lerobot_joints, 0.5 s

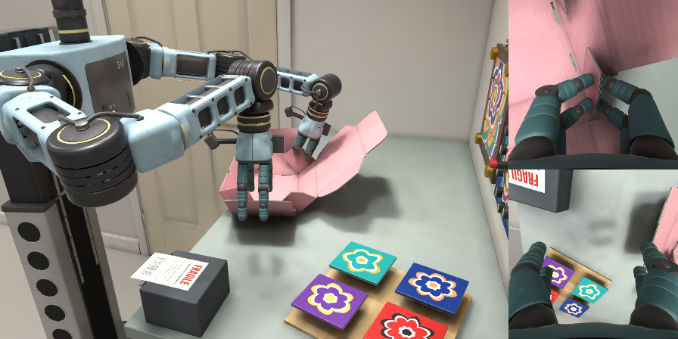R joints 80 45 -75 107 -97 104 149, 456 -184 160, 0 -9 -100, -2 100 -9, 112, tips 19 -66 131, 19 66 131, -19 65 131, -19 -66 131. L joints 77 30 -84 58 -102 104 99, 538 276 67, -28 21 -94, 33 94 11, 0, tips 19 8 128, 19 -5 128, -19 -7 128, -19 7 129. Torso joints 696. Base. Camera 549 -852 517, -13 91 -40, 99 12 -5
{"right_j1.pos": 79.6, "right_j2.pos": 45.3, "right_j3.pos": -74.8, "right_j4.pos": 107.2, "right_j5.pos": -97.5, "right_j6.pos": 103.9, "right_j7.pos": 148.8, "right_grip.pos": 100, "right_thumb_x.pos": 18.9, "right_thumb_y.pos": -66.1, "right_thumb_z.pos": 131.4, "right_index_x.pos": 18.6, "right_index_y.pos": 66.0, "right_index_z.pos": 131.0, "right_middle_x.pos": -18.6, "right_middle_y.pos": 65.2, "right_middle_z.pos": 131.0, "right_ring_x.pos": -18.6, "right_ring_y.pos": -66.0, "right_ring_z.pos": 131.2, "left_j1.pos": 77.5, "left_j2.pos": 29.6, "left_j3.pos": -84.1, "left_j4.pos": 57.7, "left_j5.pos": -102.3, "left_j6.pos": 103.9, "left_j7.pos": 99.4, "left_grip.pos": 0, "left_thumb_x.pos": 18.9, "left_thumb_y.pos": 8.2, "left_thumb_z.pos": 128.4, "left_index_x.pos": 18.6, "left_index_y.pos": -5.5, "left_index_z.pos": 128.3, "left_middle_x.pos": -18.6, "left_middle_y.pos": -6.7, "left_middle_z.pos": 128.4, "left_ring_x.pos": -18.6, "left_ring_y.pos": 6.9, "left_ring_z.pos": 128.7, "t1.pos": 695.9, "forward.pos": 0.0, "left.pos": 0.0, "turn_left.pos": 0.0}

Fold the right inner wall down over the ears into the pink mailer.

{"right_j1.pos": 73.4, "right_j2.pos": 45.2, "right_j3.pos": -78.3, "right_j4.pos": 110.2, "right_j5.pos": -102.9, "right_j6.pos": 98.0, "right_j7.pos": 153.9, "right_grip.pos": 87, "right_thumb_x.pos": 18.9, "right_thumb_y.pos": -56.9, "right_thumb_z.pos": 133.5, "right_index_x.pos": 18.6, "right_index_y.pos": 51.7, "right_index_z.pos": 134.4, "right_middle_x.pos": -18.6, "right_middle_y.pos": 51.5, "right_middle_z.pos": 134.5, "right_ring_x.pos": -18.6, "right_ring_y.pos": -51.9, "right_ring_z.pos": 134.6, "left_j1.pos": 77.5, "left_j2.pos": 29.5, "left_j3.pos": -84.2, "left_j4.pos": 57.6, "left_j5.pos": -102.4, "left_j6.pos": 103.9, "left_j7.pos": 99.3, "left_grip.pos": 0, "left_thumb_x.pos": 18.8, "left_thumb_y.pos": -8.1, "left_thumb_z.pos": 119.0, "left_index_x.pos": 18.6, "left_index_y.pos": 19.1, "left_index_z.pos": 112.7, "left_middle_x.pos": -18.6, "left_middle_y.pos": 19.7, "left_middle_z.pos": 110.7, "left_ring_x.pos": -18.6, "left_ring_y.pos": -21.0, "left_ring_z.pos": 108.9, "t1.pos": 695.9, "forward.pos": 0.0, "left.pos": 0.0, "turn_left.pos": 0.0}
